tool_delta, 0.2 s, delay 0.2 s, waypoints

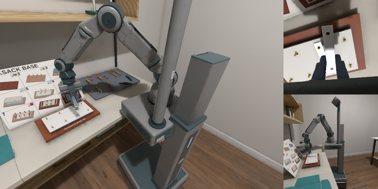R -364 505 622, 8 99 -11, 81 0 59, 19. Base. Camera 593, 5 56 83, 100 -8 0

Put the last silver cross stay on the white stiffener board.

R446424514497500477481 B500500500
